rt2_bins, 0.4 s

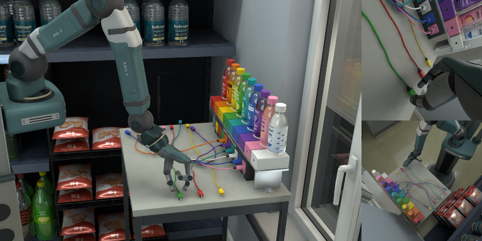R 396 -363 34, -15 -36 -92, 95 -30 -4, 10, tips 16 29 124, 15 65 125, 7 43 74. Base. Camera -174 -1384 752, 45 80 -39, 87 -48 1

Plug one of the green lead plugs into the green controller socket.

0 129 128 116 128 128 128 230 128 128 128 128 128 128 128 128 128 128 128 128
